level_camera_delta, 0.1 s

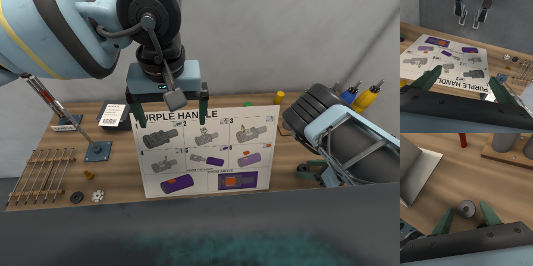R 383 635 302, -40 79 47, 76 0 65, 62. L -56 303 254, 0 100 0, -100 0 -7, 110. Base. Head -4 54. Camera 657, 0 81 59, 100 0 0

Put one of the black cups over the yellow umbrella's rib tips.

R500504500500500500500 L500500500
